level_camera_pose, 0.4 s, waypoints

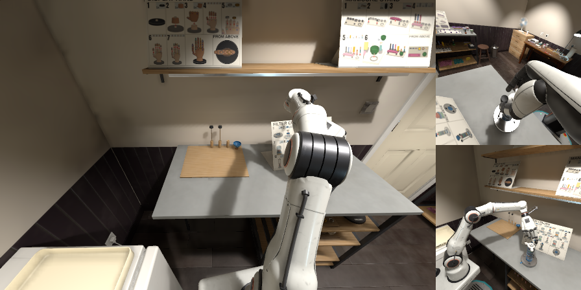R 526 417 565, 37 92 17, 60 -10 -80, 21, tips 21 37 176, 21 96 179, 9 62 94, -14 59 83, -31 58 75. Base. Camera 1553, 0 57 82, 100 0 0
R631604391537592517560490420021t500500500i500500500m500500500r500500500l500500500 B500500500

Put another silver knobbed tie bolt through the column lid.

R606604407531591527582489444022t500499500m500499508r500496509l501498509
